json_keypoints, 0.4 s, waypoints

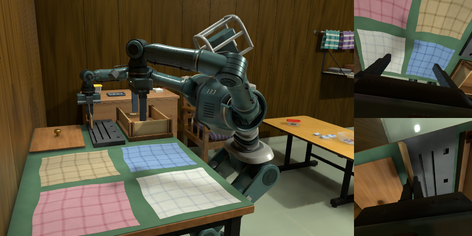R 615 -306 67, 0 -1 -100, -100 -4 0, 5. L 483 251 216, 0 0 -100, 0 -100 0, 110. Base. Camera 684 1186 458, -33 -91 -26, -94 33 2
{"right": {"points": [615.7, -305.4, 186.7, 628.0, -305.9, 66.7, 602.9, -306.8, 66.8]}, "left": {"points": [483.1, 250.8, 336.2, 483.2, 185.8, 216.2, 482.9, 315.8, 216.1]}, "base": [0.0, 0.0, 0.000]}

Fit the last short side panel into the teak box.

{"right": {"points": [609.1, -307.4, 230.6, 618.4, -307.0, 110.6, 598.3, -307.9, 110.7]}, "left": {"points": [483.0, 250.8, 336.3, 483.2, 185.8, 216.3, 482.9, 315.8, 216.3]}, "base": [0.0, 0.1, 0.000]}
